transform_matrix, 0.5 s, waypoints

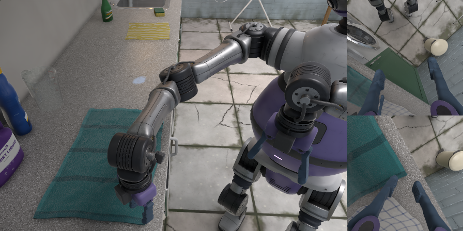R 666 -228 986, -1 0 -100, 21 98 0, 36. L 445 -5 1105, 0 0 -100, 0 100 0, 100. Camera 883 36 1569, -61 -46 -65, -60 80 0
right matrix: -0.979 0.205 -0.014 0.666 0.205 0.979 0.000 -0.228 0.014 -0.003 -1.000 0.986; gripper: 0.036
left matrix: -1.000 0.001 0.000 0.445 0.001 1.000 0.000 -0.005 0.000 0.000 -1.000 1.105; gripper: 0.100

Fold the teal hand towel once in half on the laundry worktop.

right matrix: -0.977 0.212 -0.002 0.671 0.212 0.977 0.000 -0.226 0.002 0.000 -1.000 0.983
left matrix: -1.000 0.000 0.000 0.445 0.000 1.000 0.000 -0.006 0.000 0.000 -1.000 1.105
